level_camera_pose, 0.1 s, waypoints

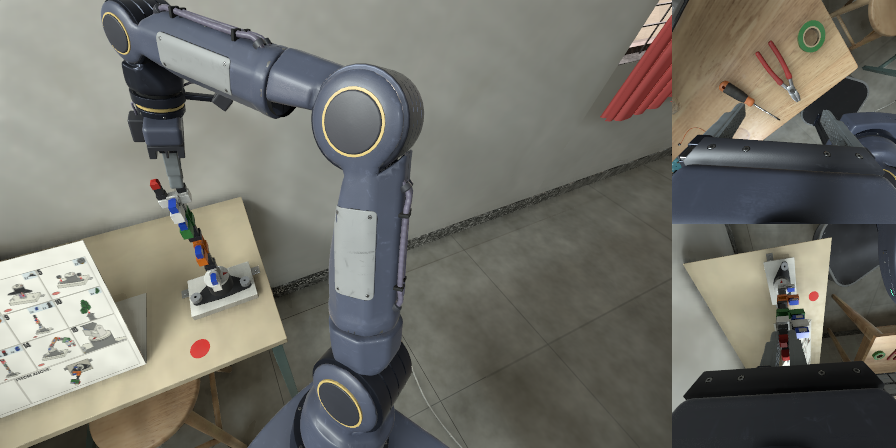R -277 340 419, -18 98 -7, 34 -1 -94, 12. L -444 481 -347, 0 100 0, 41 0 91, 110. Base. Camera 715, 0 74 67, 100 0 0
R431585355482598493534499406012 L389620163500600500541500591110 B500500500

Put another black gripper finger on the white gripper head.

R430587355481598493534500406000
